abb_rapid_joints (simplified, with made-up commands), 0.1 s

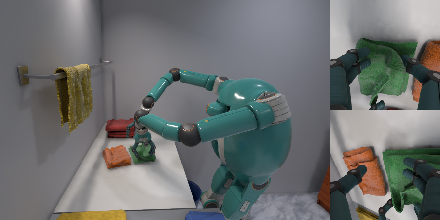R joints 99 57 -110 93 86 -35 -128, 570 -185 855, 34 19 -92, -92 -12 -37, 64, tips 0 -41 145, 12 40 147, -12 40 146. L joints 77 15 -57 59 -109 87 66, 507 -40 824, -9 -14 -99, 97 19 -12, 54, tips 0 37 145, 12 -35 147, -12 -34 146. Torso joints 477. Base. Camera 519 855 1356, -12 -95 -29, -99 10 6
T_ROB_R: MoveAbsJ [98.9,57.2,-109.9,92.6,86.0,-35.3,-128.2], v10, fine, tool0;
T_ROB_R: g_MoveTo 64.5;
T_ROB_R: Set_thumb [0.0,-41.4,145.2];
T_ROB_R: Set_index [11.5,40.2,146.6];
T_ROB_R: Set_middle [-11.5,40.1,146.3];
T_ROB_L: MoveAbsJ [76.5,14.7,-56.7,59.3,-108.8,87.4,65.6], v10, fine, tool0;
T_ROB_L: g_MoveTo 53.8;
T_ROB_L: Set_thumb [0.0,36.6,145.5];
T_ROB_L: Set_index [11.5,-34.6,146.7];
T_ROB_L: Set_middle [-11.5,-33.9,146.5];
Set_torso [477.2];
Set_base [0.0,0.0,0.0];

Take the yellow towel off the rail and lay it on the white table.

T_ROB_R: MoveAbsJ [98.9,58.2,-109.7,92.8,86.6,-35.5,-129.4], v50, fine, tool0;
T_ROB_R: g_MoveTo 64.9;
T_ROB_R: Set_thumb [0.0,-41.8,145.2];
T_ROB_R: Set_index [11.5,40.4,146.6];
T_ROB_R: Set_middle [-11.5,40.5,146.3];
T_ROB_L: MoveAbsJ [77.1,14.2,-56.6,57.3,-108.6,87.2,64.4], v80, fine, tool0;
T_ROB_L: g_MoveTo 55.2;
T_ROB_L: Set_thumb [0.0,36.6,145.7];
T_ROB_L: Set_index [11.5,-35.6,146.9];
T_ROB_L: Set_middle [-11.5,-35.8,146.9];
Set_base [-0.1,0.0,0.0];
